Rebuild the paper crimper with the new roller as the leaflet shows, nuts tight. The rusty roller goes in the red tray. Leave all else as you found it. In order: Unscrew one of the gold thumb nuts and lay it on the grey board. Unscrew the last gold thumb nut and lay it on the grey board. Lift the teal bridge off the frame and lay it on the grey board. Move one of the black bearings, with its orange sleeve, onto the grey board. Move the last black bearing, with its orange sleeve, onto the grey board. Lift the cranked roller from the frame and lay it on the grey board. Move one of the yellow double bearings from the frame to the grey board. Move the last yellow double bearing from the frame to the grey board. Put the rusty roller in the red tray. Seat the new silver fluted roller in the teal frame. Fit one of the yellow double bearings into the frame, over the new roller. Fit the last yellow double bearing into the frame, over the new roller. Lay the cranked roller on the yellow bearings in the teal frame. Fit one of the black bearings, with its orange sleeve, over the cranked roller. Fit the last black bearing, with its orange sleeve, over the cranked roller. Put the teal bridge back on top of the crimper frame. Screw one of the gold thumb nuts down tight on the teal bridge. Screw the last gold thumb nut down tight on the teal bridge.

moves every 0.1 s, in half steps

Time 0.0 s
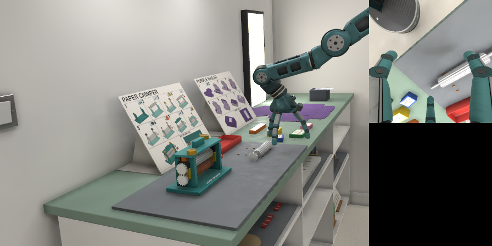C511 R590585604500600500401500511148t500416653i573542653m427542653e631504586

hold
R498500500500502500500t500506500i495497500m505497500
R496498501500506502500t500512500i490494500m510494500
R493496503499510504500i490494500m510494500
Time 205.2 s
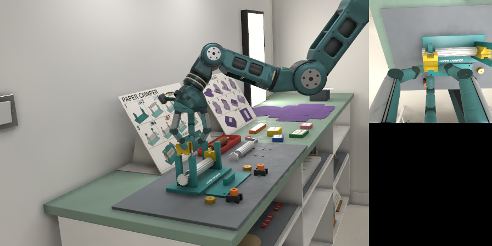C511 R505563512496600502587502549022t500477652i521512652m490506648e586524518

R500506500
hold
R500500500
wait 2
R500504500
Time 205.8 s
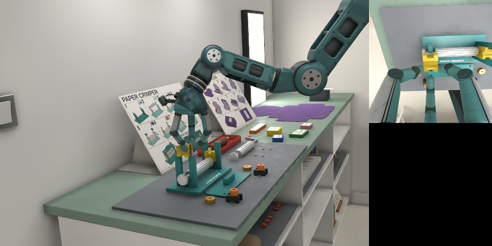C511 R505564512496600502587502549022t500477652i521512652m490506648e586524518

R500508500
R500510500
R500512500
R500518500
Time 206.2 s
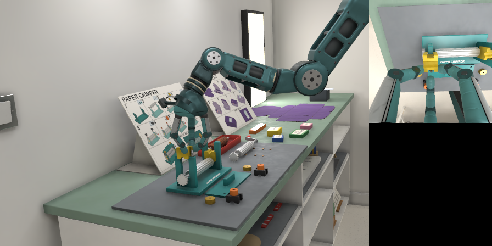C511 R505566512496600502587502549022t500477652i521512652m490506648e587525518

R502524500
R500530500
R500536500
R500538500
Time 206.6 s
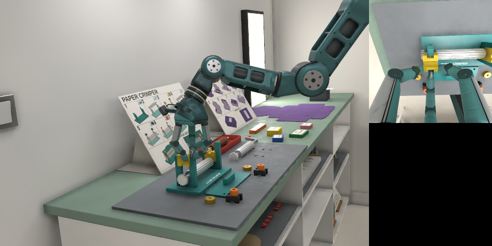C511 R505572512496600502587502549023t500477652i521512652m490506648e588525518

R500538500
R500532500
R500524500
R500518500
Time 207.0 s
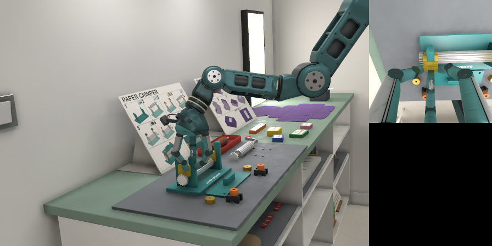C511 R505579512496600502587502549023t500477652i521512652m489506648e588526518

R500512500i488495495
R500506500
Ri488495495m501499499
Ri488495495
Ri488495495
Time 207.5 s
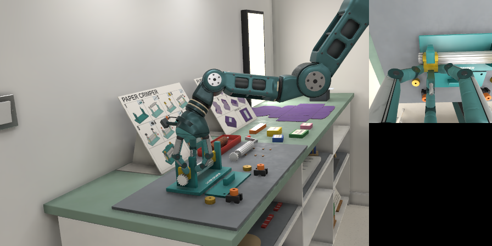C511 R505580512496600502587502549023t500477652i521512652m489506648e589526518

Rt500506498i491496497
Rt500502499i497499499m501500500
R500500500500498500500t500499500i501500500m499500500
Rt500499500i501501500m499501500
Rt500498500i501501500m498501500
